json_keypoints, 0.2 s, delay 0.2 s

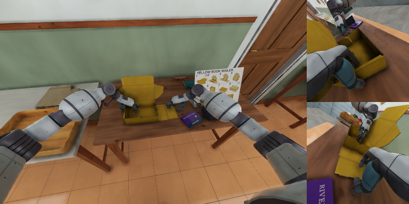R 691 -258 795, 4 15 -99, 29 95 15, 26, tips 24 26 134, 25 90 135, 8 55 93. L 712 103 804, 0 4 -100, 2 100 4, 59, tips 21 -18 153, 30 -98 154, 5 -98 154. Base. Head -9 47. Camera 183 -11 1460, 67 -10 -73, -15 -99 0
{"right": {"points": [686.1, -275.4, 913.7, 684.4, -279.3, 791.6, 697.5, -235.9, 798.6], "thumb": [24.1, 26.0, 133.7], "index": [25.0, 89.9, 135.1], "middle": [8.2, 54.7, 92.6]}, "left": {"points": [711.8, 98.1, 924.2, 712.6, 142.3, 805.8, 711.3, 63.1, 802.8], "thumb": [21.3, -18.2, 153.0], "index": [29.8, -97.9, 154.3], "middle": [5.5, -98.0, 154.2]}, "base": [0.0, 0.0, 0.000], "head": [-0.150, 0.822]}

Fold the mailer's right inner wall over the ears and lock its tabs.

{"right": {"points": [687.5, -268.3, 895.7, 686.2, -272.1, 773.6, 699.3, -228.8, 780.7], "thumb": [24.4, 25.5, 133.6], "index": [25.0, 90.4, 135.0], "middle": [8.2, 55.1, 92.1]}, "left": {"points": [711.4, 94.3, 912.3, 712.5, 144.2, 795.2, 711.5, 59.7, 789.8], "thumb": [21.4, -20.0, 153.2], "index": [29.2, -109.6, 154.9], "middle": [5.4, -98.3, 154.4]}}
